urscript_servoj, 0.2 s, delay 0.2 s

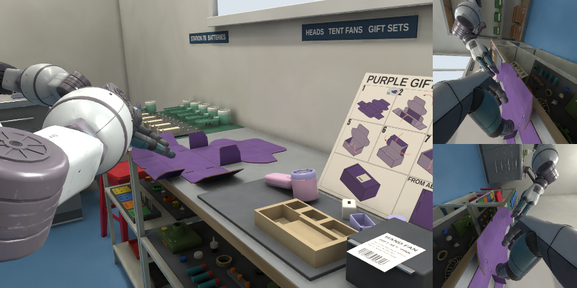R joints 73 62 -62 135 33 -38 -26, 628 -108 83, 79 2 -62, 0 100 3, 45, tips 21 25 153, 30 90 155, 6 90 154. L joints 83 66 -72 134 34 -33 -24, 632 120 84, 78 -4 -62, 3 100 -3, 45, tips 22 -23 153, 30 -87 154, 6 -91 154. Torso joints 392. Base. Camera 283 -1086 368, 44 86 -26, 88 -47 -6
servoj([1.2764, 1.0903, -1.0759, 2.3600, 0.5767, -0.6704, -0.4554]) # right
rq_move(159) # right
set_thumb([0.021, 0.025, 0.153]) # right
set_index([0.030, 0.090, 0.155]) # right
set_middle([0.006, 0.090, 0.154]) # right
servoj([1.4503, 1.1513, -1.2623, 2.3405, 0.5934, -0.5726, -0.4159]) # left
rq_move(158) # left
set_thumb([0.022, -0.023, 0.153]) # left
set_index([0.030, -0.087, 0.154]) # left
set_middle([0.006, -0.091, 0.154]) # left
set_torso([0.392])
set_base([0.000, 0.000, 0.0000])

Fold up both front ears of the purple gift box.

servoj([1.1256, 1.0601, -1.0207, 2.3951, 0.2345, -0.6710, -0.3876]) # right
rq_move(187) # right
set_thumb([0.021, 0.032, 0.153]) # right
set_index([0.030, 0.084, 0.155]) # right
set_middle([0.006, 0.083, 0.155]) # right
servoj([1.2931, 1.1334, -1.1977, 2.3781, 0.2012, -0.5813, -0.2901]) # left
rq_move(188) # left
set_thumb([0.022, -0.032, 0.153]) # left
set_index([0.030, -0.083, 0.154]) # left
set_middle([0.006, -0.083, 0.154]) # left
set_base([0.000, 0.000, 0.0001])
